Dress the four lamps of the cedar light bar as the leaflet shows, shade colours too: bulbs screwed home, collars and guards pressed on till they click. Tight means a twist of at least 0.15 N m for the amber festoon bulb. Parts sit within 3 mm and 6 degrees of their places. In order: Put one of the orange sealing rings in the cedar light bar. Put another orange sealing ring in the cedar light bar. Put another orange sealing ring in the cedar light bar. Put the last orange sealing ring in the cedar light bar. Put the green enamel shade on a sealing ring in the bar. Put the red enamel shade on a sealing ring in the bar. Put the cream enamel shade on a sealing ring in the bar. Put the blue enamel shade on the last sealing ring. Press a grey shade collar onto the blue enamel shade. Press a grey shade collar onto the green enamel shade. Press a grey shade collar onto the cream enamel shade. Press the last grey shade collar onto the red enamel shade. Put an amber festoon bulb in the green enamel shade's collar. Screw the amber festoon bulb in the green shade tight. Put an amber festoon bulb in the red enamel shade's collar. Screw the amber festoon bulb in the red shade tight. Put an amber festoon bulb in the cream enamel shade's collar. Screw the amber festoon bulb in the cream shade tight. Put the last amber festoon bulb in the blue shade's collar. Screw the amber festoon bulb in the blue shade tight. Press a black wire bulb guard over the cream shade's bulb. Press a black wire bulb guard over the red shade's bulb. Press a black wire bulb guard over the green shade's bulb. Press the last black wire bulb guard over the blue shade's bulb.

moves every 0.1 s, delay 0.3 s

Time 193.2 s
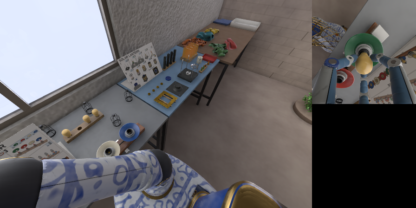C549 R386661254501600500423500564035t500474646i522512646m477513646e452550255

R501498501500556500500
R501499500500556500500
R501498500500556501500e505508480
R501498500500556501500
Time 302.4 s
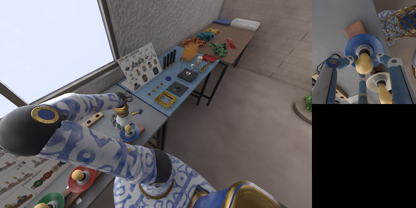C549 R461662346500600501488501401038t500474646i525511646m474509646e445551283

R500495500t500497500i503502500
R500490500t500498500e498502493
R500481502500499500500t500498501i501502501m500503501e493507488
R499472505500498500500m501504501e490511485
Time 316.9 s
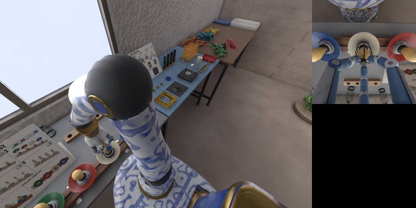C549 R437650315498600501407498464031t500476646i519511646m479512646e489529289

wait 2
R500499500
R500498500
R500495500
R500492501
R500486505
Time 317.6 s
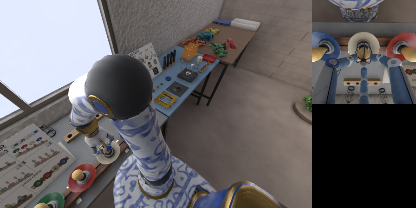C549 R437650315498600501407498464035t500474647i522513646m478513646e490529289

R500481510
R499483521
R498491532
R496501544
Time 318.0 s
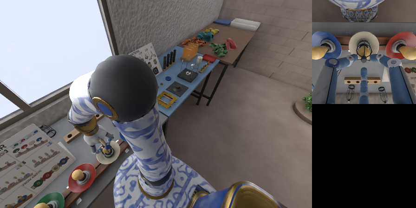C549 R437645316498600501407498464035t500474647i522513646m478513646e493528287

R495508553500500499500
R496513558
R496515559501501499500
R496515558501501499500
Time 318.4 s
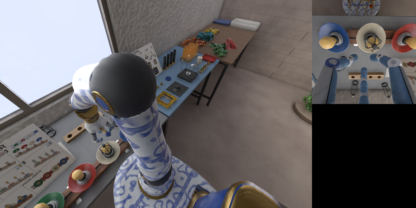C549 R435643331498600500407498464035t500474647i522513646m478513646e486530294

R496515557
R496515551
R497516541501501500500
R498516527
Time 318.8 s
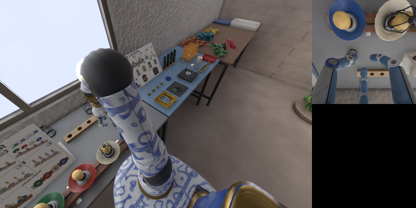C549 R433649356500600499407499465035t500474647i522513646m478513646e476537310

R498515515501500500500
R499511507
R500507503
hold
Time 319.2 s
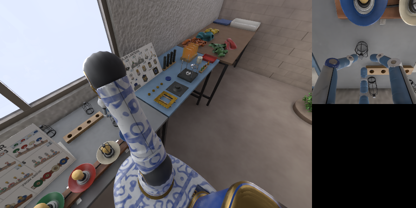C549 R432656371500600499406500465035t500474647i522513646m478513646e471544320

hold
R500500500
R500504500
R500508501
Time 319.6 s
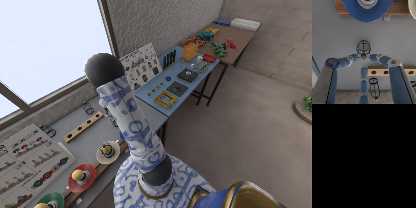C549 R432658373500600500406500465035t500474647i522513646m478513646e470545321

R500510501
R500510501
R500511500
R500512500
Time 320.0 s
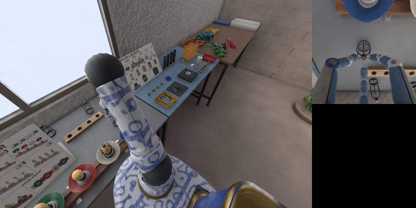C549 R432660373500600500406500465035t500474647i522513646m478513646e469546322

R500508500
hold
hold
Rt500503500i498499500m502499500
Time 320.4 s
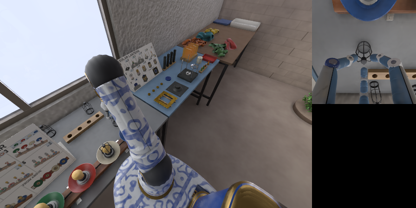C549 R432665373500600500406500465035t500474647i522513646m478513646e468548324

Rt500509500i493496500m507496500
Rt500512500i490494500m510494500
Rt500511500i490494500m510494500
Rt500505500i496498500m504498500
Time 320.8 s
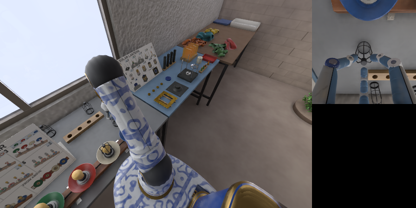C549 R432665373500600500406500465033t500476647i521512646m478513646e468548324

Rt500503500i496498500m504498500
Rt500504498i496498498m505497497
Rt500508496i491495495m510494495
R500499500t500510494i489493492m512492492
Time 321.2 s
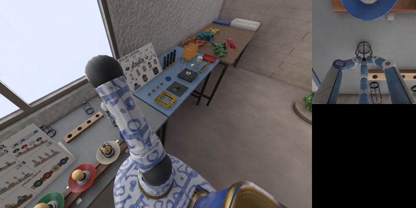C549 R432665373500600500406500465014t500486647i513507647m486508647e468548324

R500495499t500509495i489494493
R500489498i490494494
R499481494
R497474488m511493494
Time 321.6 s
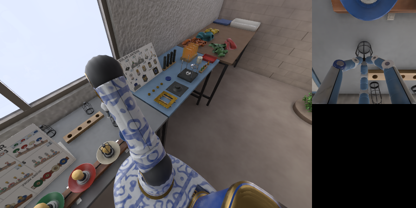C549 R432665373500600500406500465010t500488646i511506645m488507646e468547324

R494468475
R491466463t500509495i489495494m511492493
R490465455t500511495i487494493m513491492
R489465452t500512494i486493492m515490491
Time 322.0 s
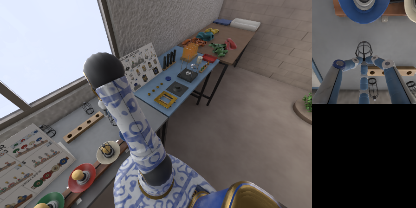C549 R431654367500600500406500465010t500488646i511506645m488507646e471542316

R489464451t500513493i485492491m516490490
R489464451
R488465451499499500500
R488466450
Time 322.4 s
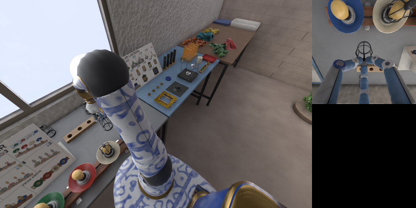C549 R426639348500600501406500465010t500488646i511506645m488507646e479533301

R488472447
R487480445
R486488444
R486493443499499500500
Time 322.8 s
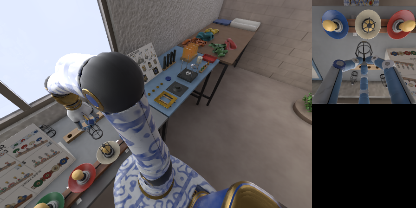C549 R421625326500600501407500464010t500488646i511506645m488507646e488529290

R487495443
R488496445
R489499453
R491503463
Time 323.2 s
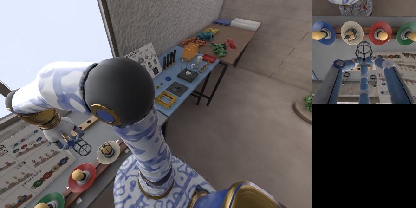C549 R416621302500600502407501463010t500488646i511506645m488507646e490529285

R494507476
R496510486t500510495i488494493m513490492
R498508494t500509496i489495495m511491493
R499504498499499500500t500508496i490495495m511492493
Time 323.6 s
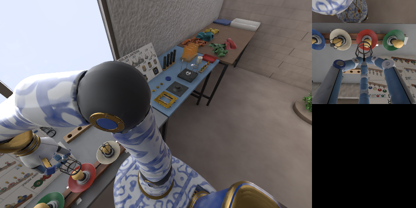C549 R412622286500600502407501463010t500488646i511506645m488507646e488529284

R500502500
hold
hold
hold
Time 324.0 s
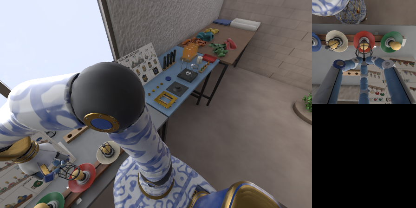C549 R412625284500600501407500463010t500488646i511506646m488507646e486529284

hold
R501502500
R501507499
R501514499
R500521500
R500526500
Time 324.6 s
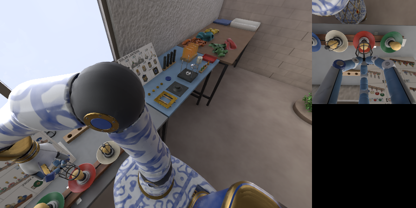C549 R412626284500600501407500463010t500488646i511506646m488507646e486529284

R500530500t500510495i489494494m513491492
R500530500t500511494i487493492m514490491
R500527500t500513493i485492491m516489490
R501523500
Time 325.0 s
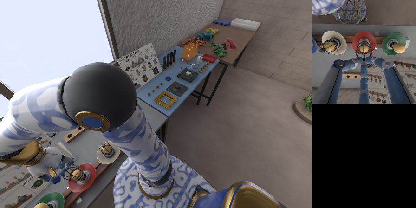C549 R412635284500600501407501462010t500488646i511506646m488507646e481531285

R500518500
R500509500
Rt500510494i488494493m513491491
R501500500t500508496i491496495m511492493
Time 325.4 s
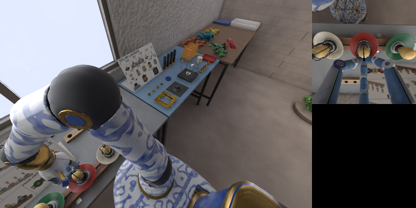C549 R412647284500600501407501463010t500488646i511506645m488507646e475533287

hold
Rt500510495i488495494m513491492
R500502500t500513493i485492491m516489490
R499506500i484492490m517489489
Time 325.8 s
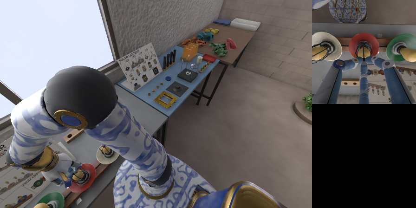C549 R412648284500600501407500463010t500488646i511506646m488507646e474533287

R499509500t500514493
R500510500
R501509500t500515492i483492490m518488488
Rt500516491i480489487m521488487
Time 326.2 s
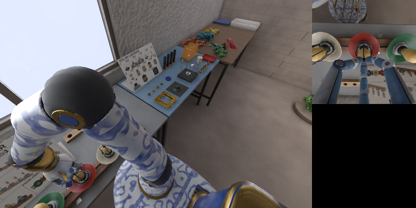C549 R412650284500600501407500463010t500488646i511506645m488507645e473533287

R501505499t500518489i478487484m523487484
R501501499t500519489i477487484m524486483
R501499499
R501497499
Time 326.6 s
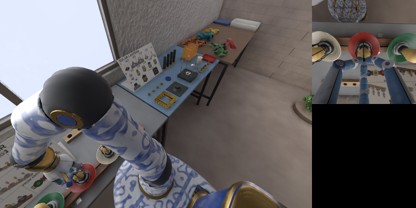C549 R412650284499600501407500463010t500488645i511506645m488507645e472533287

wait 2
Rt500514492i483490488m519489488
R501498499t500505498i494496497m507496497
Rt500499500i501500500m499500500
Rt500499500i501501500m499501500
R500498499t500498499i502501499m499501499
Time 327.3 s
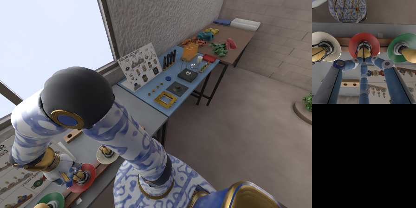C549 R412650284500600501407500463010t500488646i510506645m487507646e473533287

R500497500t500498500i502501500m499500499
R500494500t500493500i505503500m497502499
R499490502t500489501i509505501m491505500
R497485506i509505501m493504501
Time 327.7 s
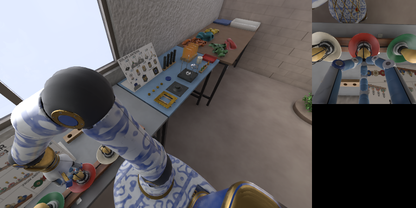C549 R412649284500600501407500463015t500486645i512508645m484509646e473533287

R493482512t500494501
R487486522
R481493532t500499500
R475498542501501501500t500499500
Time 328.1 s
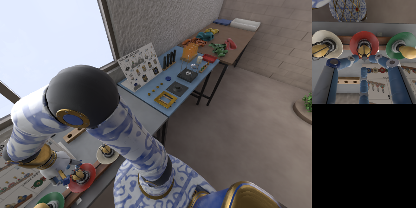C549 R410644287500600501407500463034t500476646i521512646m478513646e476532287

R471499548501501502500
R469499550502500502500
R468499551502500503500
R469500551502500503500
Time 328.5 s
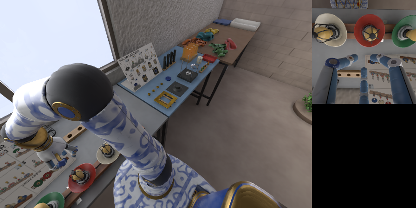C549 R400642303499600501407499463036t500474647i522513646m477513647e469535293

R469500552502500503500
R469499552
R468499551502500503500
R468500551502500503500
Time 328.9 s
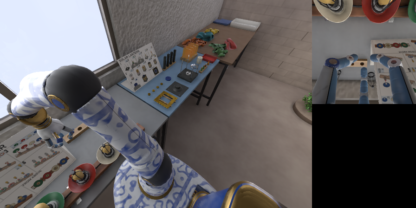C549 R387641325496600502407497463036t500474647i522513646m477513647e459543303

R469500550502500503500
R470500548502500503500
R472499545
R476499538
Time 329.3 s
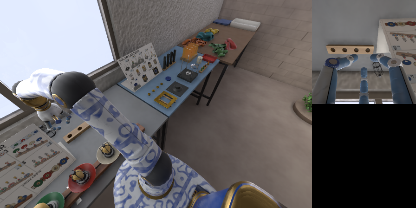C549 R373641347494600504407495463036t500474647i522513646m477513647e449555314

R480500530501500502500
R486500520
R492500512
R496500505
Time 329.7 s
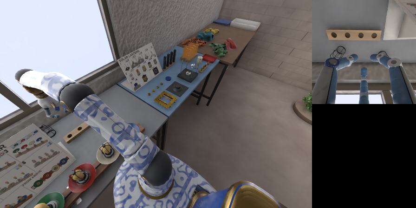C549 R363641363492600504407494463036t500474647i522513646m477513647e440573322

hold
hold
hold
B502503500
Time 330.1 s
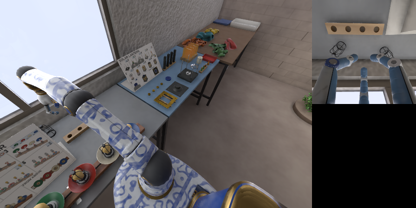C549 R360641366491599505407493463036t500474647i522513646m477513647e437579324

B507513500
B514527500
B521538500
B526545501
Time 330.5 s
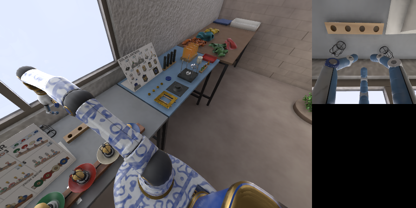C550 R360641366490599505407493463036t500474647i522513646m477513647e436578323

B527549501
B526548500
B523542500
B518531500
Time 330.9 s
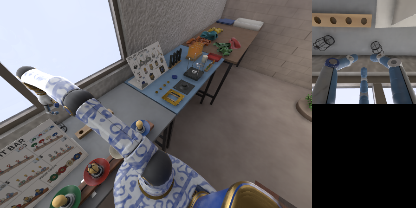C550 R360641366491599505407493463036t500474647i522513646m477513647e437578323

B510518500
R502499501
hold
hold
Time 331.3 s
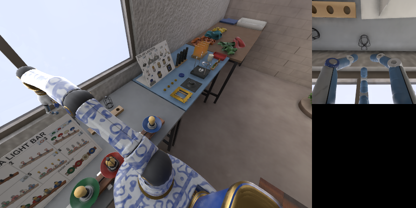C549 R361641366491599505407494463036t500474647i522513646m477513647e438578324

hold
hold
hold
hold
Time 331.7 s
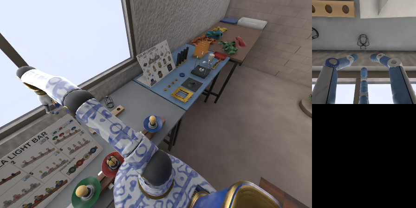C549 R360641366491599505407493463036t500474647i522513646m477513647e437579324

hold
R500500500
R500502500499500499500
R499511500499500497500
R499520500498501496500
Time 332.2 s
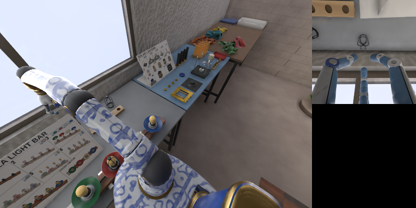C549 R360641366491599505407493463036t500474647i522513646m477513647e437579324

R499528500498501496500
R499532501
R499528500500500499500
R500519500500500499500
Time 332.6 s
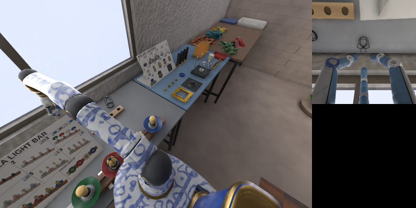C549 R360649366496600502407497464036t500474647i522513646m477513647e433589325

R500511500
R500505500
R500501500
hold
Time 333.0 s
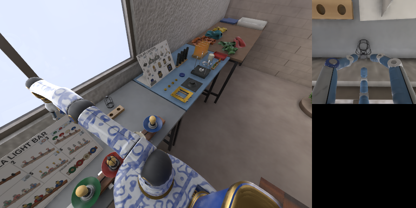C549 R360658367498600502407498464036t500474647i522513646m477513647e432593325

hold
R500500500
R500501500
R499504502500500501500
R499508503
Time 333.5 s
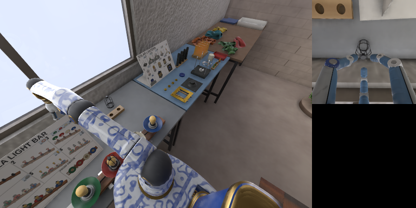C549 R360658367497600502407498464036t500474647i522513646m477513647e432593325

R500510502500500501500
R500510501
R499510500
R500512500
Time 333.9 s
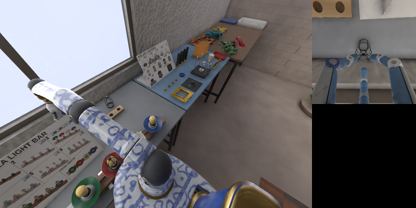C549 R360661367496600502407497464036t500474647i522513646m477513647e433594326

R500508500
hold
hold
hold
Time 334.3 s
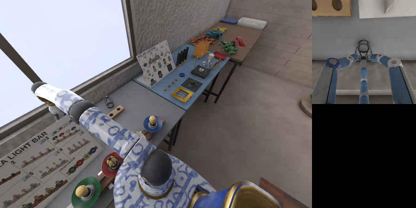C549 R360666367496600502407497464036t500474647i522513646m477513647e433595326

hold
Rt500506500i496497500m505497500
Rt500511500i491494500m510494500
Rt500512500i490494500m511494500
Rt500503500i495497500m505497500
Rt500505498i494497497m506496497
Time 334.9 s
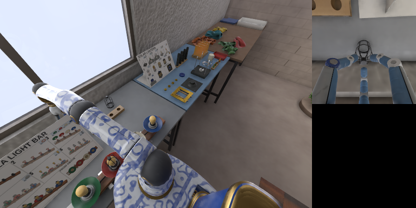C549 R360666367496600502407497464028t500479647i519511646m481511647e432595326

Rt500510495i489494494m512493493
Rt500514494i485492492m515491491
Ri487492493
R500497500i487492493m514492492
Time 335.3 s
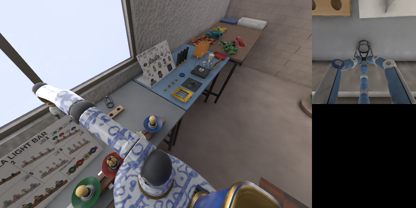C549 R360666367496600502407497464012t500486646i512507645m488507646e432595326

R500492500i487492492
R500482500501500501500
R501471499t500512494i486491491m515491491
R504460498
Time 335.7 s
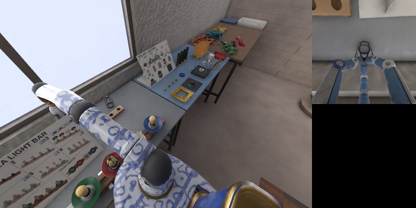C549 R360664367496600502407497464010t500487646i511507645m489507645e433594326

R509450497i485491491
R515443495499500499500m516491491
R520440492
R523440491
